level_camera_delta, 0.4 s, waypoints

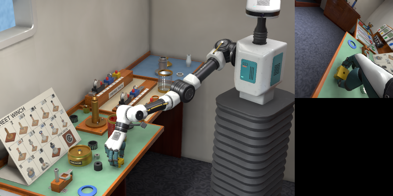R -132 1093 1684, 0 100 -1, -47 -1 -88, 35, tips 14 21 125, 24 71 126, 7 70 126, -10 40 66, -22 39 59. Base. Camera 1113, 0 42 91, 100 0 0

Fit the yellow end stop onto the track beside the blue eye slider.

R500496501500500500483t503531490i498485496m499486494r500500498l501501497 B501500500
